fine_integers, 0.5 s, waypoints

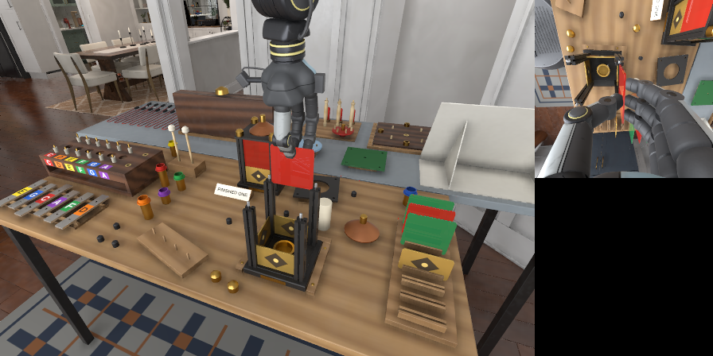R 638 -255 279, 11 -2 -99, 98 -14 11, 0, tips 0 -11 175, 30 8 178, 0 9 177, -30 9 177. Base. Camera 99 -362 541, 81 25 -53, 27 -96 -4
63770,-25530,27887,23061,20027,1068,0,0,-1141,17462,3034,810,17758,0,865,17709,-3034,897,17713,0,0,0

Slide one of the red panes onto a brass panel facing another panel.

63645,-25544,25380,23057,20034,1063,0,0,959,16362,3034,-490,17208,0,-235,17259,-3034,-203,17263,11,0,-1
